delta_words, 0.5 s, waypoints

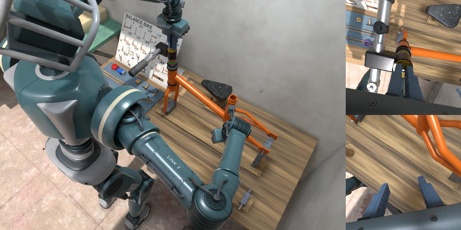R 192 847 481, -6 93 36, 98 0 17, 54. L 0 647 792, 0 100 0, 80 0 -59, 8. Base. Camera 1106, 0 82 57, 100 0 0

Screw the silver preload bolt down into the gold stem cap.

R left 1 up 1 tipaway 0 L left 3 near 1 cw 63 tipleft 1 close 7
